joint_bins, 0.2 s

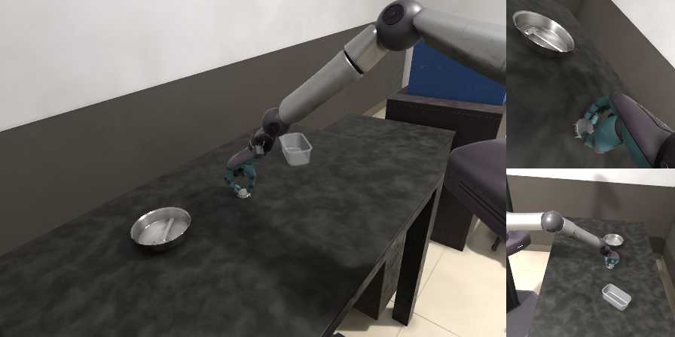R joints -33 78 35 62 -45 15 0, 453 560 24, 1 0 -100, 30 96 0, 21, tips 14 28 124, 24 65 125, 6 63 124, -10 40 66, -21 39 60. Torso joints 717. Camera -364 513 537, 88 1 -48, -4 -99 -9

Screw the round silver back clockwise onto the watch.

85 115 63 136 140 114 213 59 128 128 128 128 129 128 128 129 129 128 128 128 128 128 128 128
